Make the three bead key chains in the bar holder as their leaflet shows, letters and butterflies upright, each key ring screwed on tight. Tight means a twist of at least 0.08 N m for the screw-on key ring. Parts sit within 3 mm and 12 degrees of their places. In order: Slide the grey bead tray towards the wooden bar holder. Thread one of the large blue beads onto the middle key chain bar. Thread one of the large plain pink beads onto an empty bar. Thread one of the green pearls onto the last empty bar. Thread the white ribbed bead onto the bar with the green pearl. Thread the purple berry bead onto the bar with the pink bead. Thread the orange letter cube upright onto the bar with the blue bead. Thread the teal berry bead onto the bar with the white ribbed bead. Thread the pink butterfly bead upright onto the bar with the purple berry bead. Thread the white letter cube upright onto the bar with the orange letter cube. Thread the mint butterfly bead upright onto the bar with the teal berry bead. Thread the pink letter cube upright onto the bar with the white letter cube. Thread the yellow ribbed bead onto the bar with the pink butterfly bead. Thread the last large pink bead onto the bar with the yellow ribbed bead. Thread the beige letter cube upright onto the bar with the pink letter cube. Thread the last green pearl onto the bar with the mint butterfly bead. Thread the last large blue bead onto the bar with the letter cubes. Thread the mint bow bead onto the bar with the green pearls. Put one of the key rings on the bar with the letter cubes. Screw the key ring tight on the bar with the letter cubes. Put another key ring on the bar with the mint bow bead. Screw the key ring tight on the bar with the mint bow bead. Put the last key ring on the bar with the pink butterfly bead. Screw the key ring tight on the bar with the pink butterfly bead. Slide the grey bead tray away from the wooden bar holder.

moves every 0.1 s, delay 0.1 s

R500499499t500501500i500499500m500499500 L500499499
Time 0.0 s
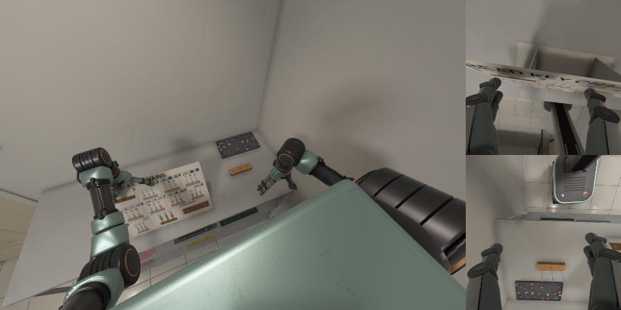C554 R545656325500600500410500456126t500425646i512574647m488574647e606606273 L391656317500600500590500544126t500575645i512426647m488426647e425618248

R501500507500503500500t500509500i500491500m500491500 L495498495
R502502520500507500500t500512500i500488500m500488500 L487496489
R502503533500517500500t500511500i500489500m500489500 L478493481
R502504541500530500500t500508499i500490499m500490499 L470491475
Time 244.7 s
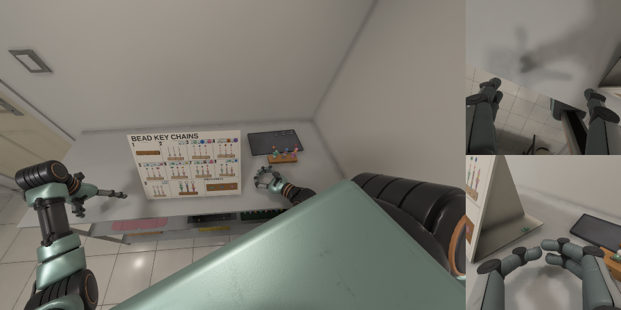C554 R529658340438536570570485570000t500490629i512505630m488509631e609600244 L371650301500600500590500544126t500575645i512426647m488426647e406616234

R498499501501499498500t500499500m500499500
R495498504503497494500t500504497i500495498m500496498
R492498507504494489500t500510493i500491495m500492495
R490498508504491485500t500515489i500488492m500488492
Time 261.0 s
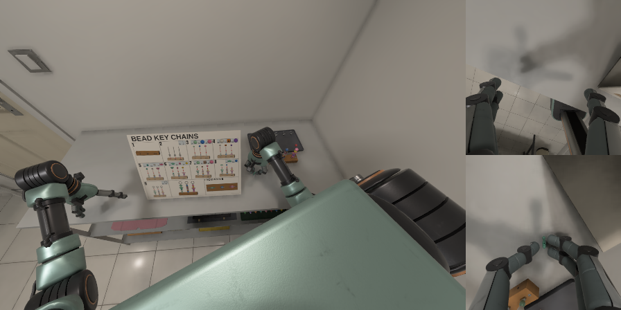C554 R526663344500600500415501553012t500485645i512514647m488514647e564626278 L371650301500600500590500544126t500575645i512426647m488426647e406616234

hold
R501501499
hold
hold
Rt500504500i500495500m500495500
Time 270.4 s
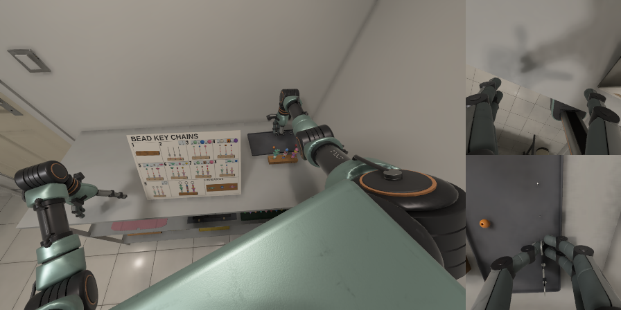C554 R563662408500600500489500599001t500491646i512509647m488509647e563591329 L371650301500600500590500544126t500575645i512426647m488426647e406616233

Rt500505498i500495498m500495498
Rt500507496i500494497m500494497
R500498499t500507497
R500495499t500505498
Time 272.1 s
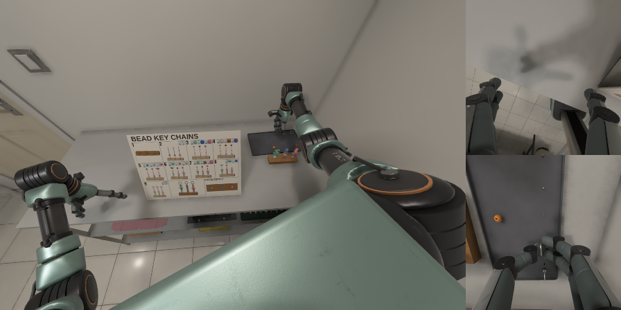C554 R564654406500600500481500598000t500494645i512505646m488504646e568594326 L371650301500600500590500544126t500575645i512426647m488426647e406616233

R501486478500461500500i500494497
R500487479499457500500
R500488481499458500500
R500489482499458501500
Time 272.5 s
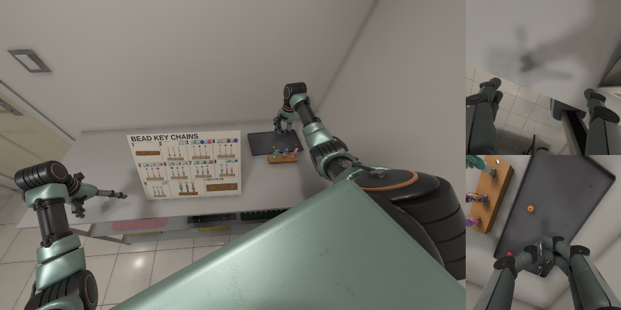C554 R563648397500600500432500574000t500494645i512504646m488504646e576600318 L371650301500600500590500544126t500575645i512426647m488426647e406616233

R500488481500458501500
R500488481500458500500
R500488481500457500500
R500488481499457500500
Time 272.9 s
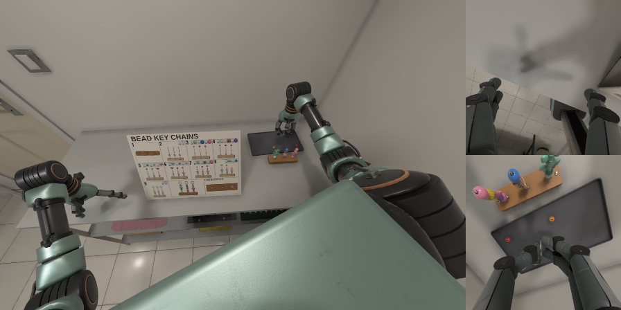C554 R563644389500600500402500519000t500494645i512504646m488504646e584601313 L371650301500600500590500544126t500575645i512426647m488426647e406616233

R501489481499457500500
R500489481500458500500
R500489480500458500500
R501489480500457500500
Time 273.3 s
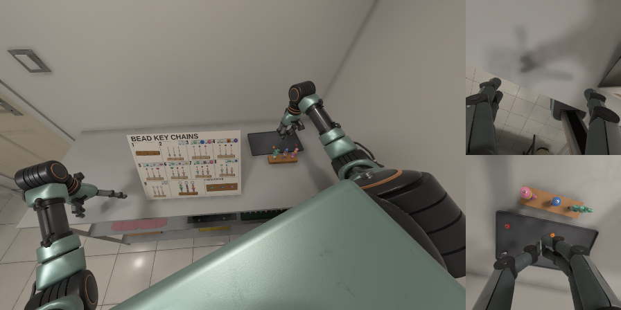C554 R563639381500600500410500456000t500494645i512504646m488504646e592599309 L371650301500600500590500544126t500575645i512426647m488426647e406616233

R501490480499457500500
R500490479499457500500
R500490478499459501500
R501492474500464501500
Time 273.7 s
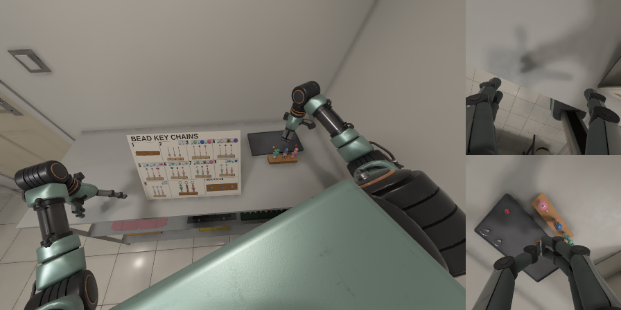C554 R563635373501600500454500411000t500494645i512504646m488504646e601594305 L371650301500600500590500544126t500575645i512426647m488426647e406616234

R501496473500472500500
R500504481500485500500
R500509491
R500507497499499501500
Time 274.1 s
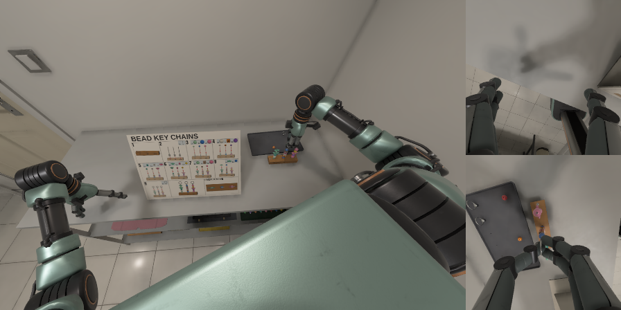C554 R563634364501600501494501400000t500494645i512504646m488504646e612584301 L371650301500600500590500544126t500575645i512426647m488426647e406616234

R500501499
hold
hold
hold
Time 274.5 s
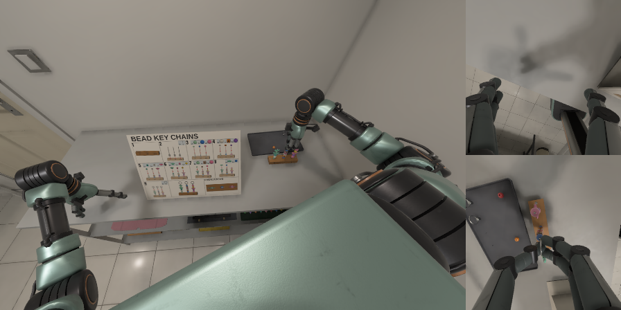C554 R563636363500600500495500400000t500494645i512504646m488504646e612584300 L371650301500600500590500544126t500575645i512426647m488426647e406616233

hold
hold
R500499498
hold
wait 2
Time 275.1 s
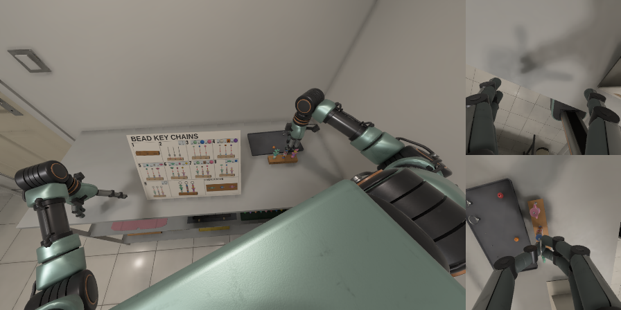C554 R563636363500600500495500400000t500494645i512504646m488504646e612584300 L371650301500600500590500544126t500575645i512426647m488426647e406616234

R502499500
R503500502
R502501502
R501501500
R501501499
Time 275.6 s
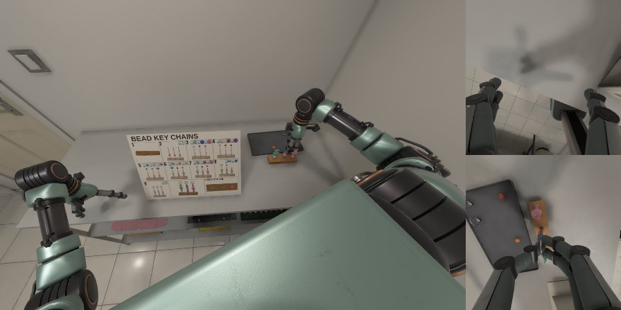C554 R564637364500600500495500400000t500494645i512504646m488504646e612584300 L371650301500600500590500544126t500575645i512426647m488426647e406616234

hold
R500501498
R500502498
hold
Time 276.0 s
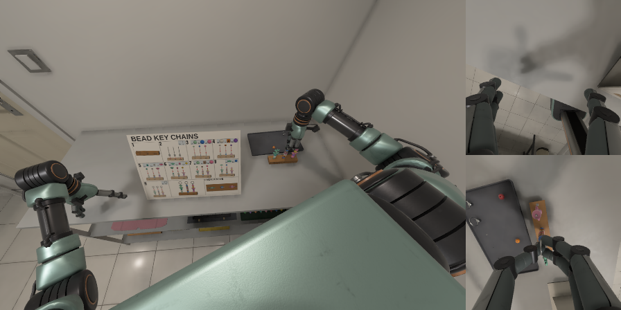C554 R564638364500600500495500400000t500494645i512504646m488504646e611585300 L371650301500600500590500544126t500575645i512426647m488426647e406616234

R500498499
hold
hold
hold
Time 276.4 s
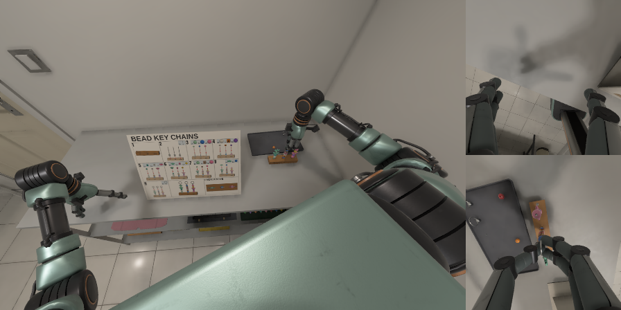C554 R564638364500600500495500400000t500494645i512504646m488504646e611585300 L371650301500600500590500544126t500575645i512426647m488426647e406616234

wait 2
R500499498500514500500t500511495i500493497m500493497
R500499498500529499500
R500499498500542499500m500492496
R499499499500551500500
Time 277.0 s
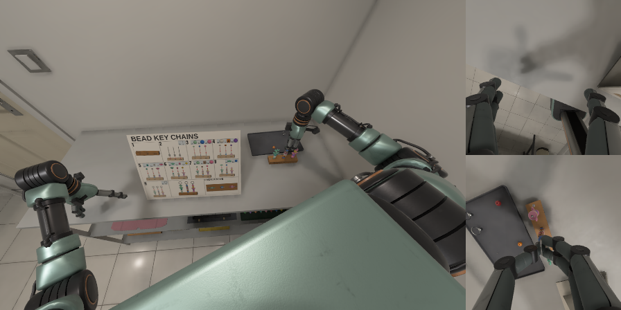C554 R564638364500600500475500403000t500494645i512504646m488504646e611585300 L371650301500600500590500544126t500575645i512426647m488426647e406616234

R499499499500555500500
R499499499500555500500
R499499499500554500500
R500499499500554500500
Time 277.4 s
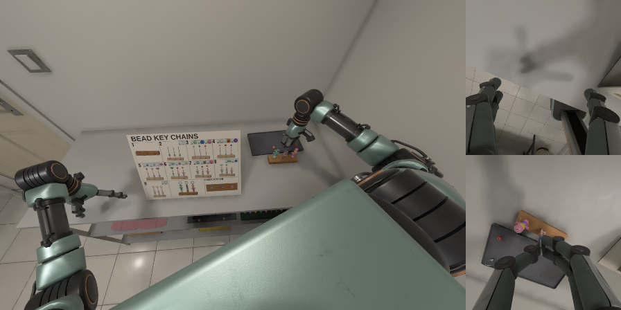C554 R564638364500600500413500451000t500494645i512504646m488504646e610587300 L371650301500600500590500544126t500575645i512426647m488426647e406616234

R500499500500556500500
R500499500500555500500
R500499500500556500500
R500498500500554500500
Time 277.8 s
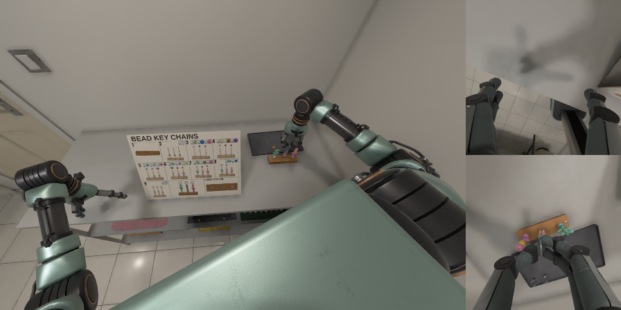C554 R564638364500600500405500531000t500494645i512504646m488504646e610587300 L371650301500600500590500544126t500575645i512426647m488426647e406616234

R500498499501555500500
R501499499501556500500
R501499499500555500500
R501498499500551500500
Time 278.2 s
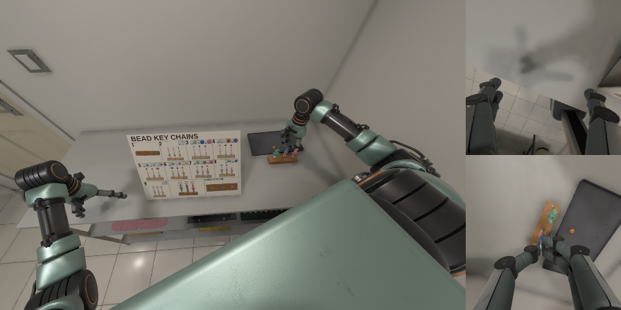C554 R564638365500600500459500591000t500495645i512504646m488504646e610587300 L371650301500600500590500544126t500575645i512426647m488426647e406616234

R501498499500533500500
hold
R500499499
hold
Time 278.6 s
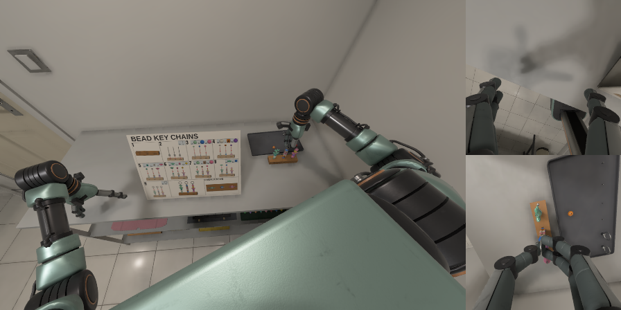C554 R564638365500600500507500600000t500495645i512504646m488504646e610587300 L371650301500600500590500544126t500575645i512426647m488426647e406616233

hold
Rt500509496i500494497m500495498
Rt500503498i500498499m500498499
Rt500499500i500501500m500501500
Rt500498500i500502500m500502500
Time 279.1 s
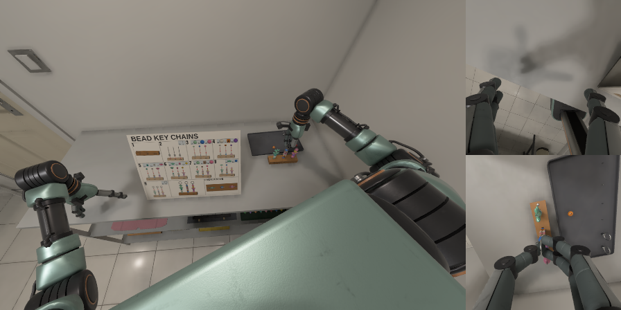C554 R564638365500600500507500600000t500494645i512505646m488504646e610587300 L371650301500600500590500544126t500575645i512426647m488426647e406616234

Rt500496500i500504500m500503500
Rt500495500i500505500m500504500
Rt500491500i500507500m500507500
Rt500494500i500506500
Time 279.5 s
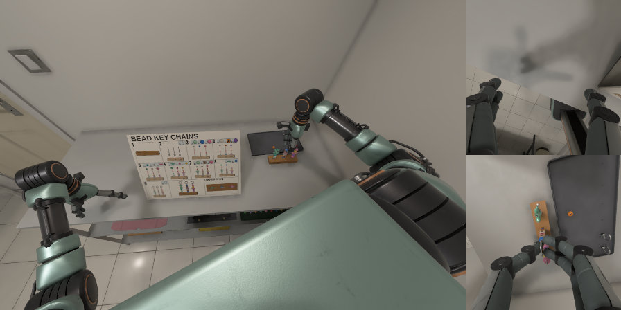C554 R564638365500600500507500600001t500490645i512509646m488508646e610587300 L371650301500600500590500544126t500575645i512426647m488426647e406616234

Rm500505500
hold
R500497498501499500500
R500493499501491500500
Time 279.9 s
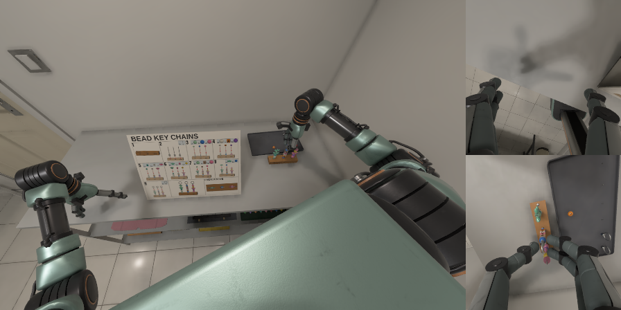C554 R564638365500600500506500600011t500485645i512514646m488513646e610587300 L371650301500600500590500544126t500575645i512426647m488426647e406616234

R500488499500480500500
R500486498500464500500
R500488497500451500500
R500493497500446500500
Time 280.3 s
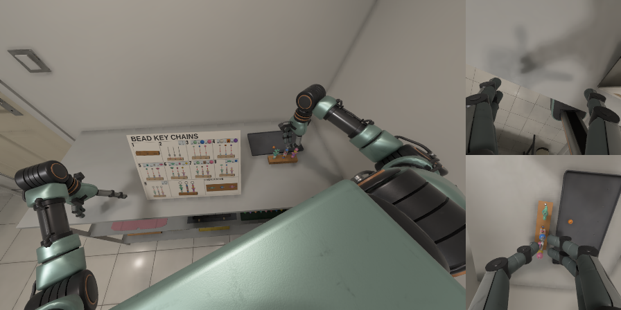C554 R564633365500600500466500594012t500485645i512514646m488514646e611584301 L371650301500600500590500544126t500575645i512426647m488426647e406616234

R500496497500444500500
R501498497500445500500
R501499498500445500500
R501499498500444500500
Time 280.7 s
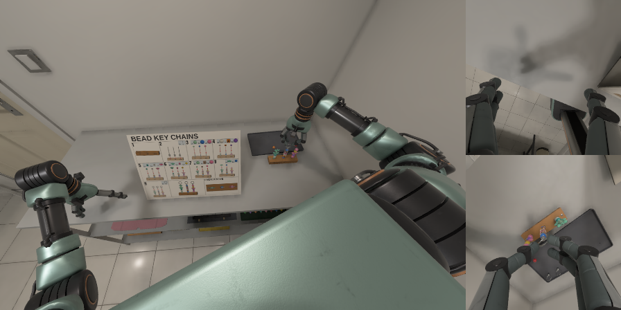C554 R564632364500600500408500538012t500485645i512514646m488514646e612581301 L371650301500600500590500544126t500575645i512426647m488426647e406616234

R501499498500444500500
R501499498500445500500
R501499499500444500500
R501499499500443500500
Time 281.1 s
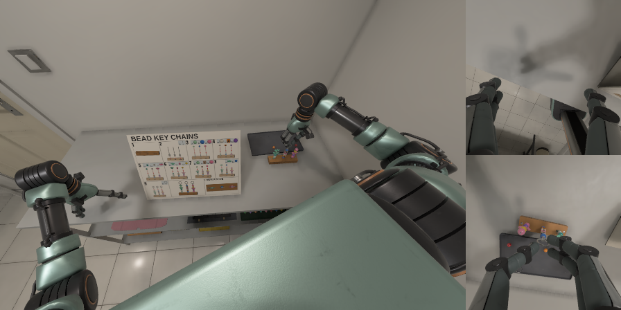C554 R564632364500600500410500457012t500485645i512514646m488514646e613581301 L371650301500600500590500544126t500575645i512426647m488426647e406616234

R501500499501444500500
R501504498501448500500
R500508497500453500500
R500511498500467500500
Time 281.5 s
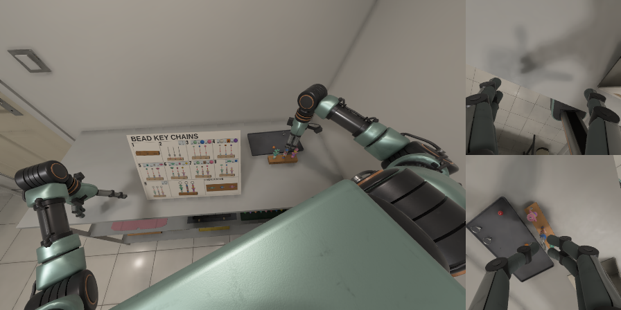C554 R565634364500600500469500405012t500485645i512514646m488514646e613581301 L371650301500600500590500544126t500575645i512426647m488426647e406616234

R500511499500480500500
R501507498500491500500
hold
R500499498
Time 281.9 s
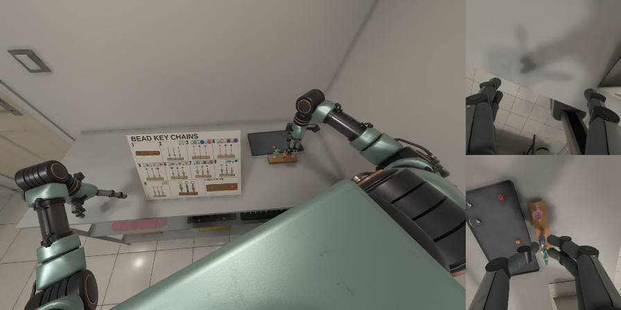C554 R565638364500600500495500400012t500485645i512514646m488514646e612585300 L371650301500600500590500544126t500575645i512426647m488426647e406616234

hold
Rt500503500i500497500m500497500
Rt500504500i500496500m500496500
hold
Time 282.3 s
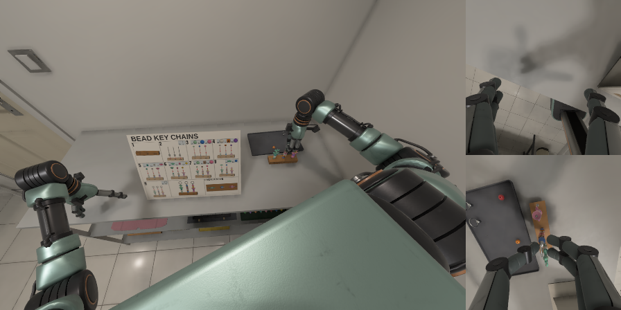C554 R565638364500600500494500400009t500486645i512513646m488513646e612585300 L371650301500600500590500544126t500575645i512426647m488426647e406616234

Rt500504500i500496500m500496500
Rt500504500i500496500m500496500
Ri500496500m500496500
Rt500504500i500496500m500496500
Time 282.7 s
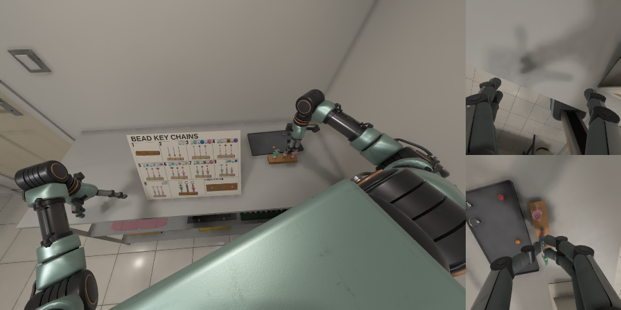C554 R565638364500600500494500400000t500491645i512508646m488508646e612585300 L371650301500600500590500544126t500575645i512426647m488426647e406616234

Rt500501500i500499500m500499500
Rt500506497i500496498m500496498
Rt500509495i500493496m500493496
R500499499500502500500t500509495i500492496m500493496
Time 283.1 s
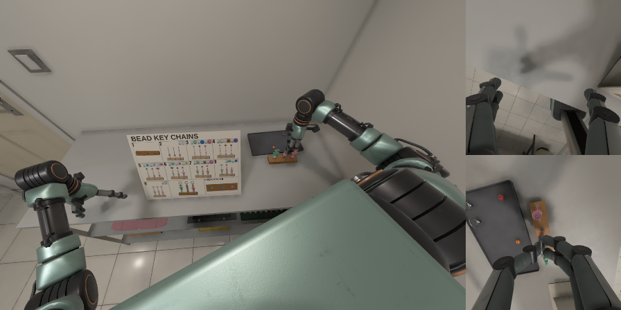C554 R565638364500600500494500400000t500494644i512505646m488505646e612584300 L371650301500600500590500544126t500575645i512426647m488426647e406616234

R500499499500513500500t500507497i500495498m500494498
R500499499500527500500
R499498498500541500500
R499499498500551500500m500493497
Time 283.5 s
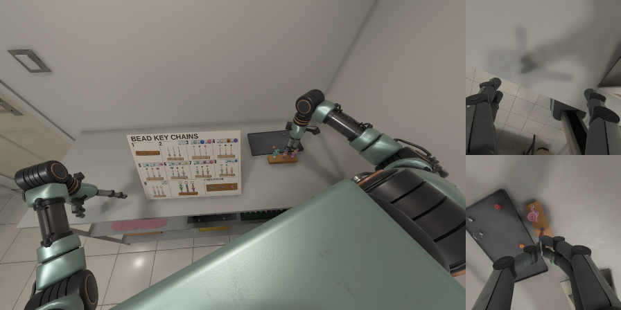C554 R564638364500600500467500406000t500495644i512504645m488505646e611585300 L371650301500600500590500544126t500575645i512426647m488426647e406616234

R499499499500554500500t500509496i500495498
R499499499500554500500m500492497
R500499500500555500500
R500499500500555500500i500494498
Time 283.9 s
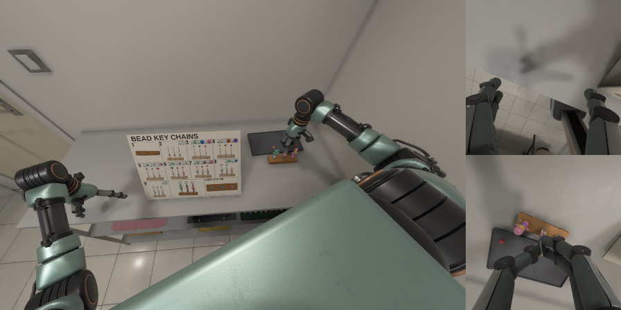C554 R564638364500600500409500459000t500495644i512504645m488505646e611586300 L371650301500600500590500544126t500575645i512426647m488426647e406616234

R500499500500555500500
R500499500500555500500
R500499500500556500500t500510496m500491496
R500499499500556500500
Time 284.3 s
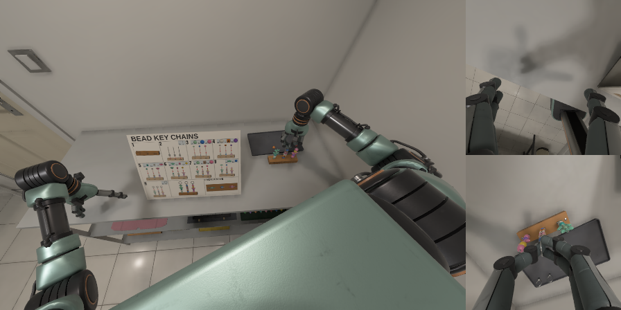C554 R564638365500600500408500540000t500495644i512504646m488505646e610587300 L371650301500600500590500544126t500575645i512426647m488426647e406616234

R501499499500555500500
R501499500500554500500
R501499500500556500500
R501499499500553500500
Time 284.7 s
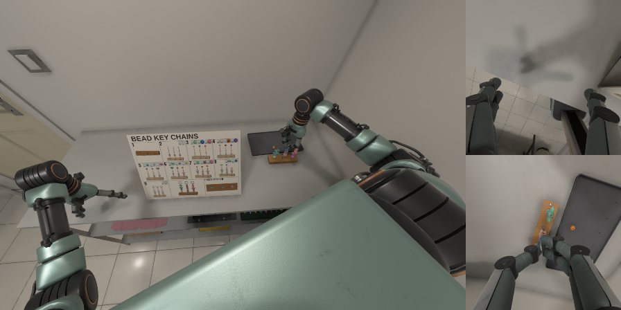C554 R564638365500600500468500595000t500495645i512504646m488505646e610587300 L371650301500600500590500544126t500575645i512426647m488426647e406616234

R501499499501533500500
hold
hold
R500499499500500500500
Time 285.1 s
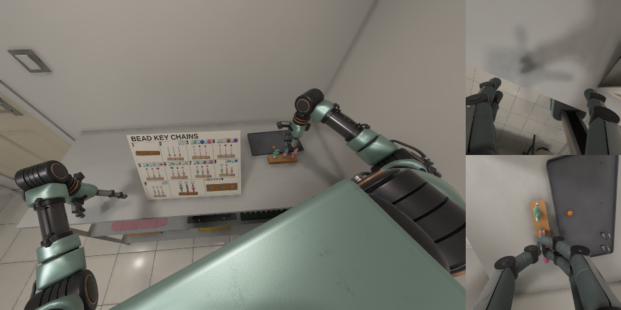C554 R564638365500600500507500600000t500495645i512504646m488505646e610587300 L371650301500600500590500544126t500575645i512426647m488426647e406616234

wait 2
Rt500508496i500496498m500493497
Rt500503499i500498500m500498499
Rt500499500i500501500m500501500
Rt500498500i500502500m500502500
Rt500496500i500503500m500503500
Rt500495500i500505500m500504500
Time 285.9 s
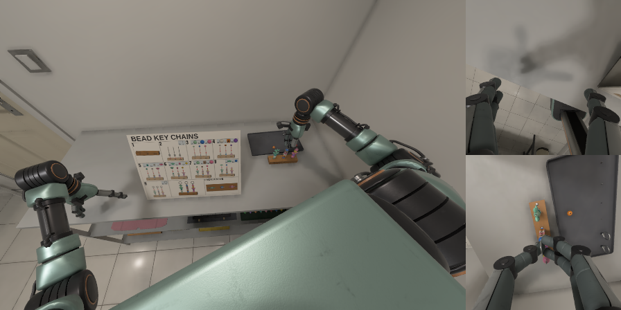C554 R564638365500600500507500600000t500494645i512505646m488507646e610587300 L371650301500600500590500544126t500575645i512426647m488426647e406616234

Rt500491500i500507500m500506500
Ri500506500m500505500
Ri500505500m500504500
Rt500499500
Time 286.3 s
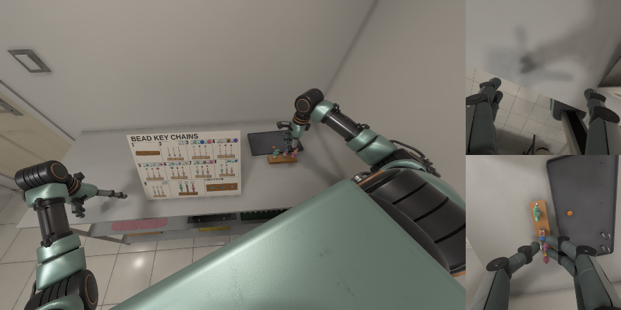C554 R564638365500600500507500600010t500485645i512512646m488513646e610587300 L371650301500600500590500544126t500575645i512426647m488426647e406616234

R500498498500498500500
R499493498500490500500
R499487498500480500500
R499486498500464500500
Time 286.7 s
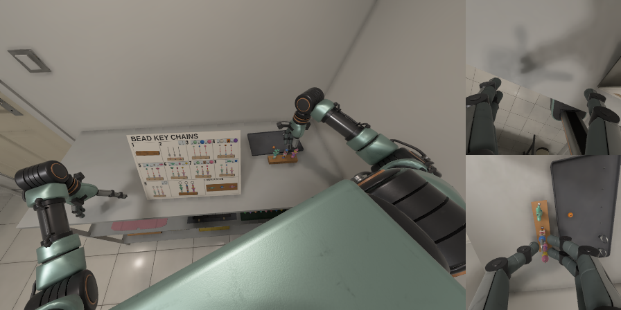C554 R564636365500600500497500600012t500485645i512514646m488514646e610586300 L371650301500600500590500544126t500575645i512426647m488426647e406616234

R499488497500451500500
R500492497500446501500
R501496497500444501500
R501498498500444500500
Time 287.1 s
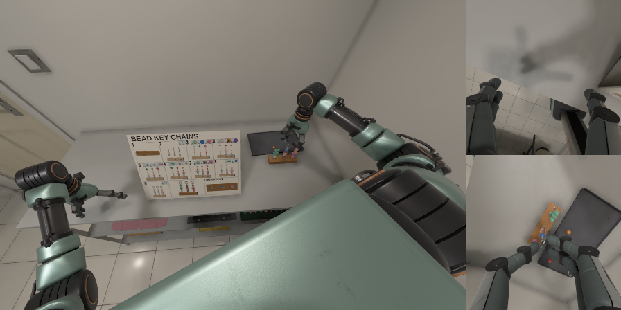C554 R564632365500600500431500572012t500485645i512514646m488514646e612582301 L371650301500600500590500544126t500575645i512426647m488426647e406616234

R501499498500445500500
R501499498500443500500
R501499498501443500500
R501498498501444500500
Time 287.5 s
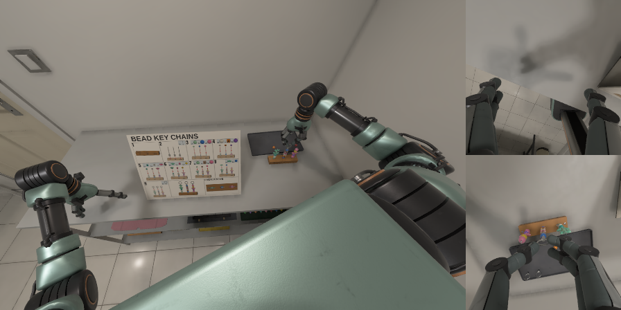C554 R564632364500600500400500497012t500485645i512514646m488514646e612582301 L371650301500600500590500544126t500575645i512426647m488426647e406616234

R501499498500444500500
R501500498500444500500
R501501499500444500500
R501504498500448500500
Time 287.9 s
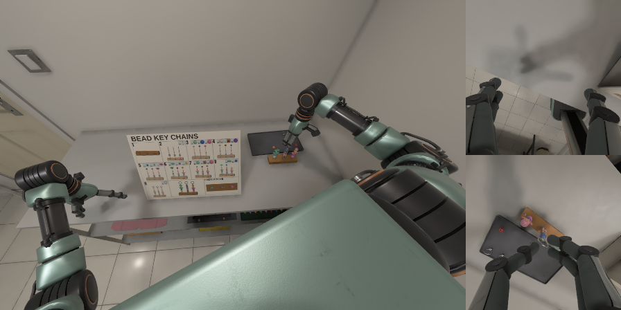C554 R565632364500600500436500423012t500485645i512514646m488514646e613580301 L371650301500600500590500544126t500575645i512426647m488426647e406616234

R500508498501454500500
R500511498501467500500
R500511498500481500500
R500507499500491500500
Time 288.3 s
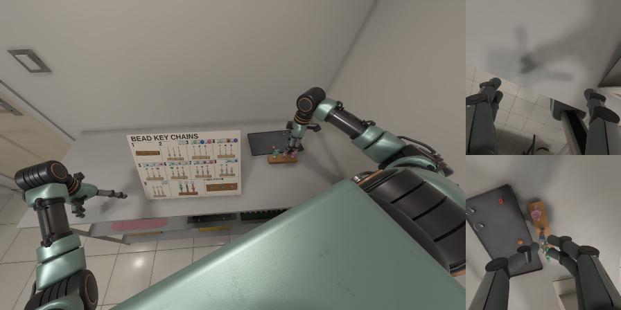C554 R565637364500600500490500401012t500485645i512514646m488514646e612583300 L371650301500600500590500544126t500575645i512426647m488426647e406616234

hold
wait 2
Rt500504500i500496500m500495500
hold
Rm500495500
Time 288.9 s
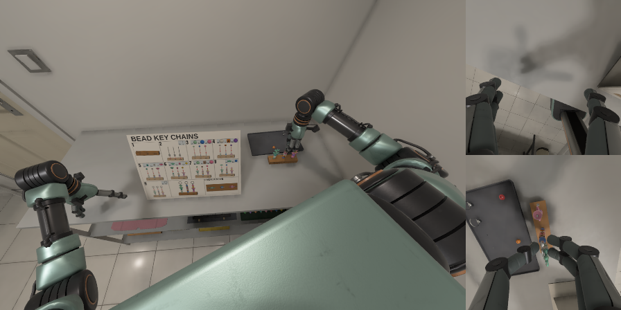C554 R564638364500600500495500400011t500486645i512514646m488513647e611585300 L371650301500600500590500544126t500575645i512426647m488426647e406616234

Rt500504500i500496500m500495500
Ri500496500m500495500
Rt500504500i500496500m500495500
Rt500504501i500496501
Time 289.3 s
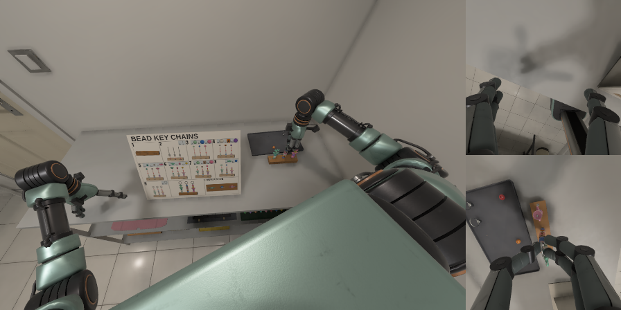C554 R564638364500600500494500400000t500491645i512509646m488507647e611585300 L371650301500600500590500544126t500575645i512426647m488426647e406616234

Rt500501500i500499500m500498499
Rt500504497i500497498m500495497
Rt500508495i500494496m500492496
R501499498500507500500t500509495m500492496
